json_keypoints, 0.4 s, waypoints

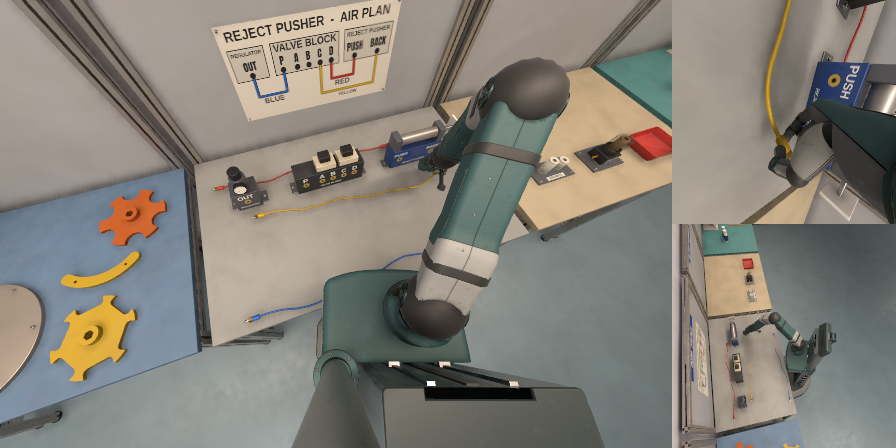R 581 -212 901, 22 -71 -67, 61 64 -48, 3, tips 19 34 106, 18 58 107, 6 45 62. Base. Head 0 64. Camera 2 173 1628, 44 0 -90, 0 -100 0
{"arm": {"points": [554.7, -126.8, 981.7, 574.0, -219.3, 906.8, 587.9, -204.7, 895.8], "thumb": [19.4, 33.7, 106.2], "index": [18.4, 57.9, 107.3], "middle": [6.3, 45.3, 62.1]}, "base": [0.0, 0.0, 0.000], "head": [0.003, 1.117]}

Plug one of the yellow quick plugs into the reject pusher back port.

{"arm": {"points": [544.8, -133.0, 975.7, 580.1, -227.9, 910.5, 587.9, -214.3, 898.0], "thumb": [19.5, 40.3, 102.8], "index": [19.4, 51.8, 104.2], "middle": [6.3, 45.2, 61.3]}}
